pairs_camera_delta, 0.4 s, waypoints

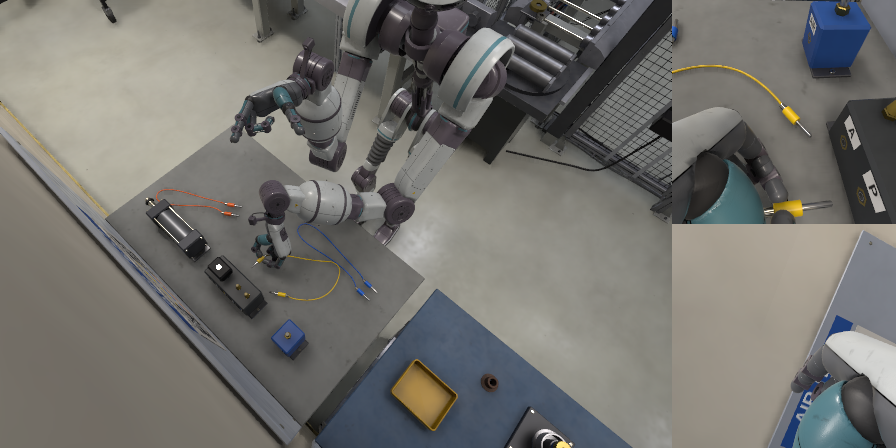R -152 -201 831, 10 85 -52, -99 12 1, 85, tips 21 -14 152, 22 129 153, 8 55 93. L -251 120 1285, -62 50 60, -71 -68 -17, 1, tips 25 -41 133, 27 -69 136, 9 -56 80. Base. Camera 2110, 5 -44 -90

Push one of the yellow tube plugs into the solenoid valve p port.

R: grip=-1 thumb thumb_x=+0 thumb_y=+0 thumb_z=+0 index index_x=+0 index_y=+0 index_z=+0 middle middle_x=+0 middle_y=+0 middle_z=+0 | L: position x=-13 y=+17 z=-5 rotation rx=+1.7 ry=+0.9 rz=-1.8 grip=-1 thumb thumb_x=+1 thumb_y=-5 thumb_z=-2 index index_x=+1 index_y=+5 index_z=-2 middle middle_x=+0 middle_y=+0 middle_z=+0 | base forward=+0 left=+0 turn_left=+0.0
